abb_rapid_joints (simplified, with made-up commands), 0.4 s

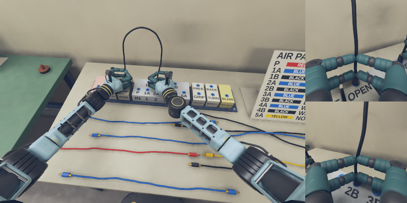R joints 27 14 -50 75 121 21 3, 648 -22 103, 94 33 -10, 33 -94 -4, 0, tips 19 -6 109, 19 8 110, -19 8 109, -19 -8 109. L joints 26 26 -40 71 -9 9 132, 662 125 103, 86 -51 -6, -51 -86 -5, 0, tips 19 7 109, 19 -9 109, -19 -10 110, -19 9 110. Torso joints 721. Base. Head 0 54. Camera 115 0 612, 59 0 -81, 0 -100 0
T_ROB_R: MoveAbsJ [27.1,13.6,-49.6,74.6,120.5,21.4,3.1], v10, fine, tool0;
T_ROB_R: g_MoveTo 0.0;
T_ROB_R: Set_thumb [18.6,-6.3,108.6];
T_ROB_R: Set_index [18.6,8.4,110.0];
T_ROB_R: Set_middle [-18.6,8.1,108.5];
T_ROB_R: Set_ring [-18.6,-8.4,109.0];
T_ROB_L: MoveAbsJ [26.1,26.4,-39.7,71.2,-9.2,9.4,132.4], v10, fine, tool0;
T_ROB_L: g_MoveTo 0.0;
T_ROB_L: Set_thumb [18.6,7.3,109.0];
T_ROB_L: Set_index [18.6,-8.6,109.3];
T_ROB_L: Set_middle [-18.6,-9.8,109.6];
T_ROB_L: Set_ring [-18.6,8.8,109.5];
Set_torso [721.4];
Set_base [0.0,0.0,0.0];
Set_head [0.0,54.4];

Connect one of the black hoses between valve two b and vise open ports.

T_ROB_R: MoveAbsJ [27.6,14.8,-50.4,76.6,124.8,22.6,0.1], v20, fine, tool0;
T_ROB_R: Set_thumb [18.6,-2.2,105.6];
T_ROB_R: Set_index [18.6,0.4,103.9];
T_ROB_R: Set_middle [-18.6,1.1,104.3];
T_ROB_R: Set_ring [-18.6,-1.4,103.8];
T_ROB_L: MoveAbsJ [26.2,27.6,-40.4,73.1,-8.6,7.8,133.1], v20, fine, tool0;
T_ROB_L: Set_thumb [18.6,3.7,106.3];
T_ROB_L: Set_index [18.6,-1.6,104.3];
T_ROB_L: Set_middle [-18.6,-1.9,104.4];
T_ROB_L: Set_ring [-18.6,1.6,104.3];
Set_torso [719.4];
Set_base [0.1,0.1,0.0];
